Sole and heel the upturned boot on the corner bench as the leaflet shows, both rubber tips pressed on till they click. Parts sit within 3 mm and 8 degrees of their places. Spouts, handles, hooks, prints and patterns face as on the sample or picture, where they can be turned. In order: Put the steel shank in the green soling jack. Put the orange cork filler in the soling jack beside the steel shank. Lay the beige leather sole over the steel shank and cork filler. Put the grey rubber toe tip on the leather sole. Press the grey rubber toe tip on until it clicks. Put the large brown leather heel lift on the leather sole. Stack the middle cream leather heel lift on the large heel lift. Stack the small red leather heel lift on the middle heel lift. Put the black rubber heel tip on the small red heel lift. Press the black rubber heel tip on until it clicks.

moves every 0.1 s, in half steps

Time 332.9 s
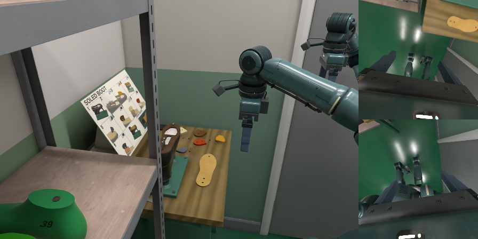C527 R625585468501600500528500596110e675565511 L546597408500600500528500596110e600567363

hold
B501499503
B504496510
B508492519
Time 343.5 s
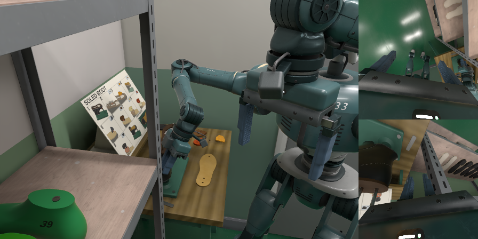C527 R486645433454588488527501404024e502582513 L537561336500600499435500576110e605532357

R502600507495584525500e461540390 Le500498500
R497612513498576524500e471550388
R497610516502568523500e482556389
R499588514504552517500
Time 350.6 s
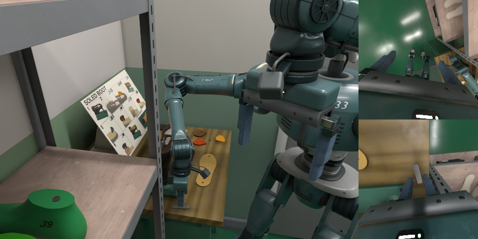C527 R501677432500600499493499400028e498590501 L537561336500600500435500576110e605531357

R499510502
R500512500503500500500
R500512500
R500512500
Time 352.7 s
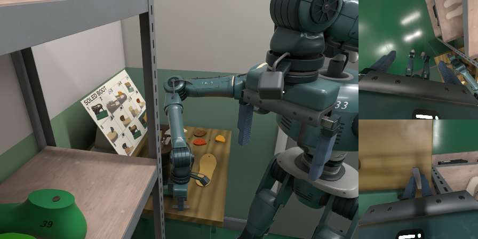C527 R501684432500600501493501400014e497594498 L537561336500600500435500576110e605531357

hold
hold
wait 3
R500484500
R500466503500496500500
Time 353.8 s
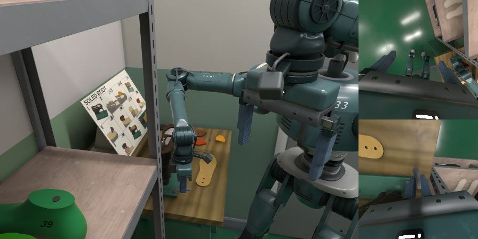C527 R503663436500600500513500401014e499587507 L537561336500600500435500576110e605531357

R517386542503450500500
R513388550503444500500
R503398562501436498500
R492410579501426498500
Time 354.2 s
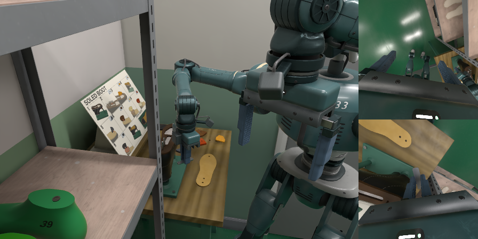C527 R505641448500600501553501415014e506582521 L537561336500600500435500576110e605531357

R476432595501418498500
R462452603501414498500
R445474598501418498500
R438488581502428501500
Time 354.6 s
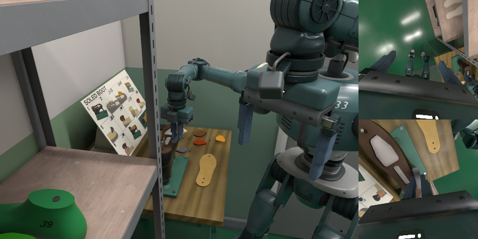C527 R496632468501600500592500460014e520586537 L537561336500600500435500576110e605531357

R441500553502448501500
R454506524502470501500
R474506507
R492502501500496500500
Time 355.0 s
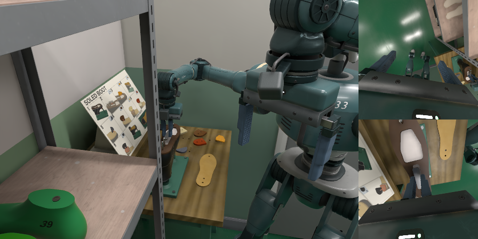C527 R488632473500600501598500478014e522587539 L537561336500600500435500576110e605531357

hold
hold
R500508500510502498500
R500514503517504496500
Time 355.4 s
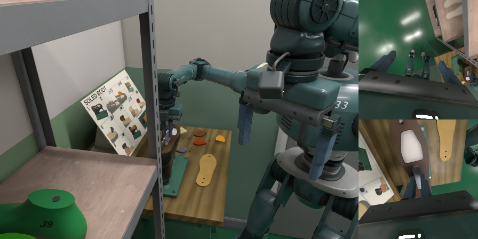C527 R489633473501600505598500478014e521586538 L537561336500600499435500576110e605531357

R502522501515504497500
R502524501508502499500
R500516497
R499506494
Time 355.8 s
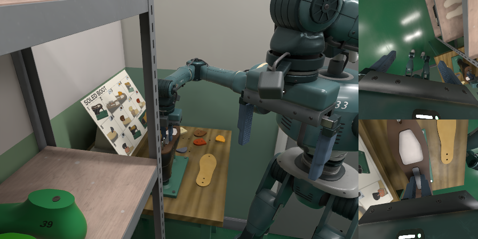C527 R489637473502599510597500477014e519586536 L537561336500600499435500576110e605531357

hold
R500504497501500498510
hold
R500504500
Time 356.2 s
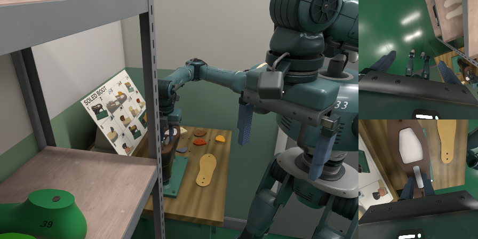C527 R488637473503599511597500477023e518586535 L537561336500600499435500576110e605531357

hold
hold
hold
R503488500498500499536
R502470504
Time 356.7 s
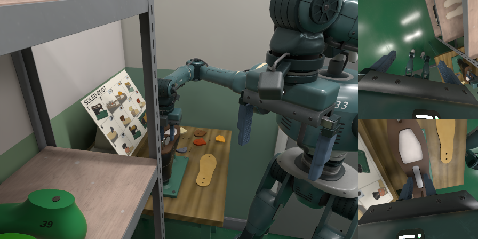C527 R489635473503599510597500477033e518586535 L537561336500600500435500576110e605531357

R497444523500504500500
R494430542500508500500
R494444539500508500500
R497468526501506498500
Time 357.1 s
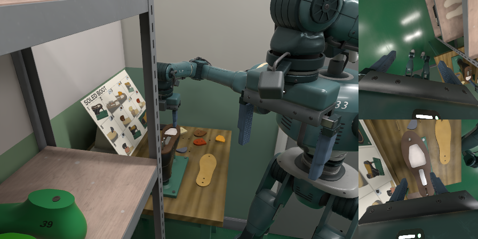C527 R488623480503599510596500472059e521586538 L537561336500600500435500576110e605531357

R497482516501504498500
R497482516
R497482516500502500500
R497482516500504500500
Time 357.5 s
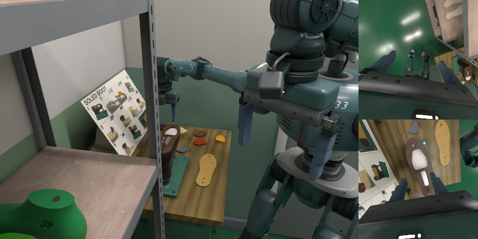C527 R487619483504599510595499470059e522586539 L537561336500600500435500576110e605531357

R497482516500504500500
R497482516500504500500
R497482516500504500500
R497482516e506490505 Le500500500
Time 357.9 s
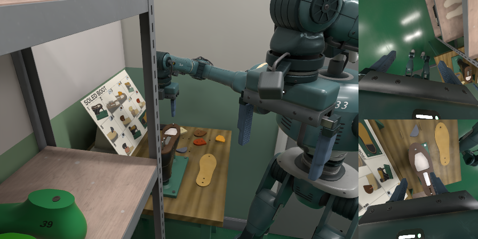C527 R486615486504599510594499467059e523586540 L537561336500600500435500576110e605531357

R499480520500506500500e512480510 Le500500500
R501478527501510498500e518474512 Le500500500
R502474533500514500500e523474513
R500472534500514500500e524474515
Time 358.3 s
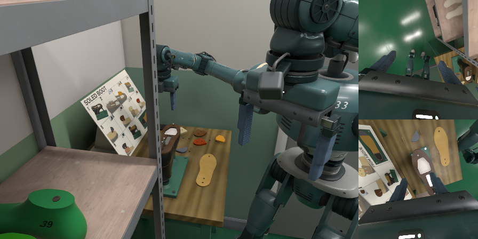C527 R486610492505599509592499460059e527581542 L537561336500600500435500576110e605531357

R500472534500514500500e524476515
R508482540500524497500e538466521
R522498552498544496500e570440532
R537524559497564497500e597420533
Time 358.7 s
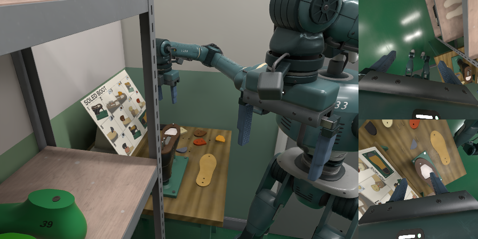C527 R489608502509599507579497439059e536573547 L537561336500600500435500576110e605531357

R551556555497580497500e610428531
R560582547494588498500e605454524
R564594542494590498500e597472518
R564596542494590498500e591482513
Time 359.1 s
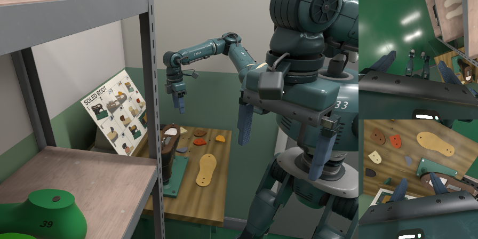C527 R502626512512599497527494404059e557562552 L537561336500600500435500576110e605531357

R562596541494590501500e583486506
R558596540496590502500e576490503
R558596540496590502500e571492499
R559596541495590503500e565496497
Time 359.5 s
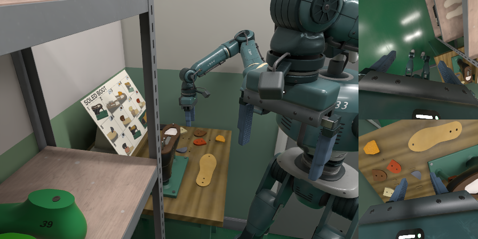C527 R515646521505599487462490408059e574559553 L537561336500600500435500576110e605531357

R561596542495590503500
R560596544495590503500e527474489
R561594545496590505500e482452480
R567584550499592504500e447440477
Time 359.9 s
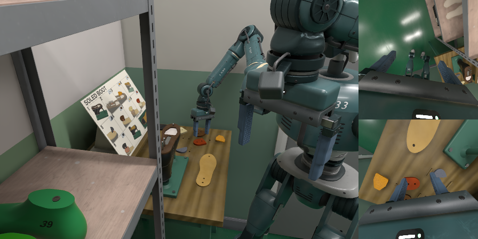C527 R529666530492599485414486452059e579554550 L537561336500600500435500576110e605531357

R580568553499590504500e418444474
R589548558499584504500e424462479
R593526561502576504500e485484493
R580508553502560504500e545498498
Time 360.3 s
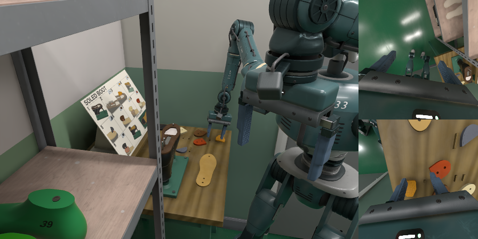C527 R548675542482598493402483508059e568547547 L537561336500600500435500576110e605531357

R559500538502540501500
R536498522500522500500
R515500510500510500500
hold
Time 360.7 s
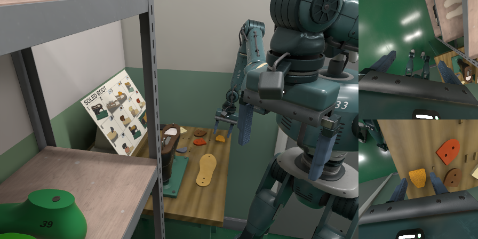C527 R554675546480598496404482523059e580547547 L537561336500600500435500576110e605531357

hold
hold
R497512500501498498500
R496526502
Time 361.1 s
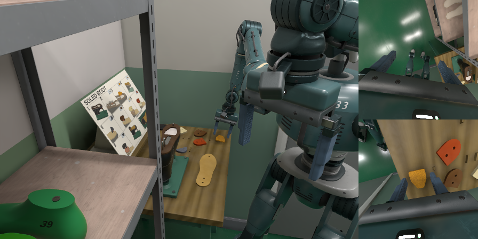C527 R554676546481598496404482522059e576548547 L537561336500600500435500576110e605531357

R496532502
R499526502
R500514500
hold
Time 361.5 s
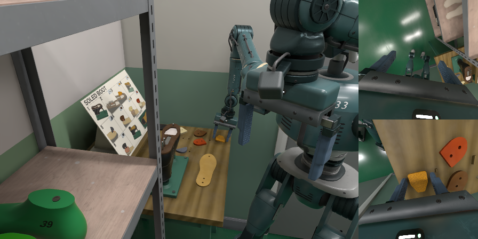C527 R554681546481598496404482521059e568552549 L537561336500600500435500576110e605531357

hold
R500500500500500500460
R500502500498500499460
R500502500498500499460
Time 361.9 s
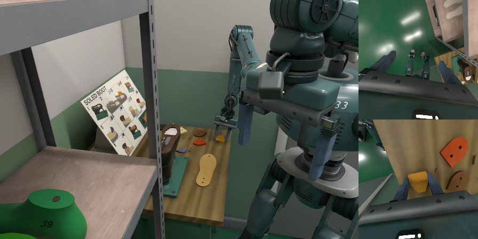C527 R554681546482598496404483522046e569552550 L537561336500600500435500576110e605531357

R500500500500500500460
R500500500500500500490
R500500500500500500490
R500500500500500500490
hold
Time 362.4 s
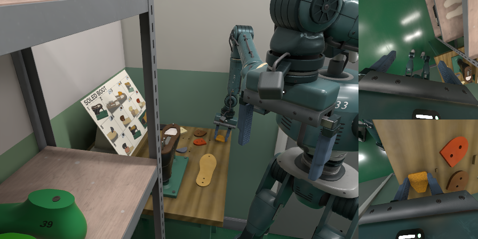C527 R554681546482598496404483522045e569552550 L537561336500600500435500576110e605531357

hold
hold
hold
R499484502
R494468501
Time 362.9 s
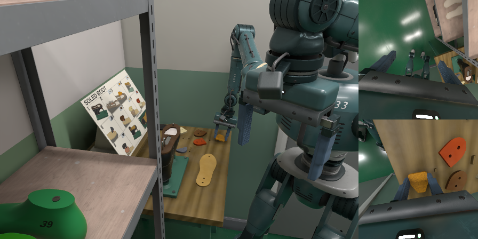C527 R553679547482598496404483522045e570551549 L537561336500600499435500576110e605531357

R478460495
R454460490500502500500
R422460488501504498500
R397462483501504498500
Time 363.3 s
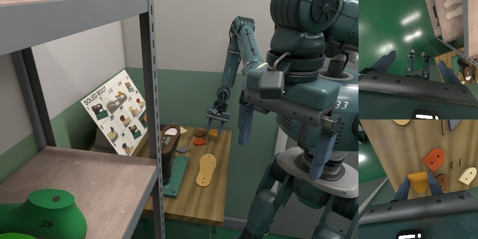C527 R541670545483598497404484523045e568544545 L537561336500600499435500576110e605531357

R388462478500504497500
R387456474
R391448465500500497500e466472469
R401440457501496496500e477472471
